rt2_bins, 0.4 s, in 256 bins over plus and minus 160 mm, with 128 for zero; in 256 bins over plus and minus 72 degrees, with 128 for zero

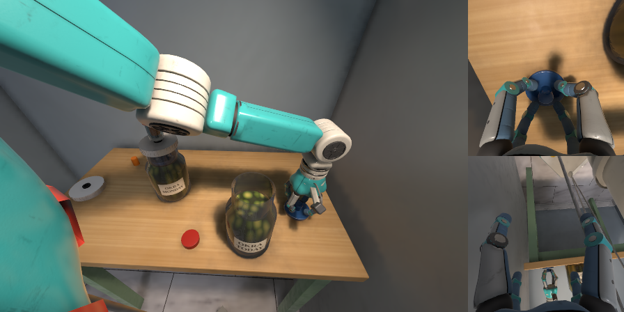R 165 -182 730, 49 52 -70, -5 81 58, 126, tips 0 -73 123, 72 0 123, 0 72 123, -72 0 123. L 476 98 793, 0 1 -100, -97 24 0, 39, tips 0 26 123, 26 0 123, 0 -26 123, -26 0 123. Base. Head 40 38. Camera 142 56 1186, 60 51 -62, 64 -77 0

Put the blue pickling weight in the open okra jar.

0 128 128 128 128 128 128 0 128 128 128 128 128 128 128 128 128 128 128 128 128 128 128 128 128 128 209 128 124 128 124 128 128 128 132 128 132 128 128 128 128 128 128 128
